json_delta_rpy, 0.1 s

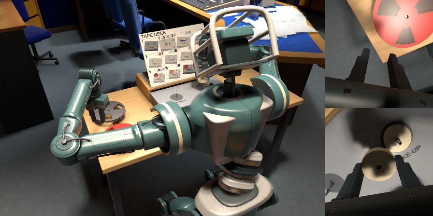R 495 -217 148, 0 0 -100, -41 -91 0, 53. L 350 399 178, 0 0 -100, -65 -76 0, 32. Base. Camera -528 498 838, 74 -34 -59, -43 -90 -2

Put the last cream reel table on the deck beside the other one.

{"right": {"grip": 0.39}, "base": {"forward": -0.1, "left": 16.7, "turn_left": 0.0}}
